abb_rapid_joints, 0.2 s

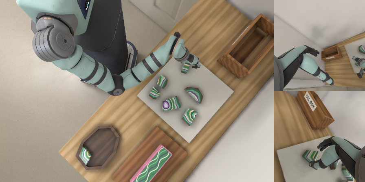R joints 37 18 -34 93 39 -102 81, 530 -101 57, 0 0 -100, 99 -10 0, 48, tips 13 9 104, 18 69 105, 3 69 105. L joints 132 45 -86 87 128 -100 101, 478 16 499, 0 0 -100, -100 0 0, 81, tips 13 10 103, 18 -89 104, 3 -90 105. Torso joints 324. Base. Camera 356 -422 1041, -4 14 -99, 98 21 -1
T_ROB_R: MoveAbsJ [37.0,18.0,-33.7,93.3,38.7,-102.1,80.7], vmax, fine, tool0;
T_ROB_R: g_MoveTo 48.0;
T_ROB_R: Set_thumb [13.1,8.7,104.4];
T_ROB_R: Set_index [17.6,69.3,105.3];
T_ROB_R: Set_middle [3.3,69.4,105.2];
T_ROB_L: MoveAbsJ [131.7,45.0,-86.0,86.6,127.9,-100.0,100.7], vmax, fine, tool0;
T_ROB_L: g_MoveTo 80.6;
T_ROB_L: Set_thumb [12.7,10.3,103.3];
T_ROB_L: Set_index [17.8,-89.1,104.3];
T_ROB_L: Set_middle [3.5,-89.6,105.2];
Set_torso [324.3];
Set_base [0.0,0.0,0.0];

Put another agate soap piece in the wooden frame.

T_ROB_R: MoveAbsJ [36.4,18.1,-34.8,91.9,37.1,-99.2,80.2], vmax, fine, tool0;
T_ROB_R: g_MoveTo 44.3;
T_ROB_R: Set_thumb [13.1,9.7,104.4];
T_ROB_R: Set_index [17.6,68.3,105.3];
T_ROB_R: Set_middle [3.3,67.8,105.2];
Set_base [0.0,0.1,0.0];
